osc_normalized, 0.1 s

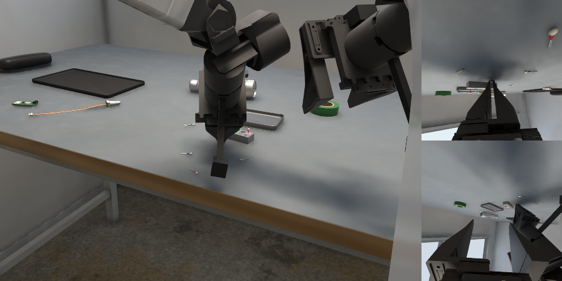R 630 -68 911, 45 68 -57, -84 54 -2, 75. L 612 110 813, 59 44 -68, -62 78 -3, 5. Camera 101 -252 1085, 73 55 -40, 61 -79 3

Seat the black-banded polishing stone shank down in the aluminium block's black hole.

[0.000, 0.000, 0.000, 0.000, 0.000, 0.000, -1.00, 0.000, 0.000, 0.000, 0.000, 0.000, 0.000, 0.95]
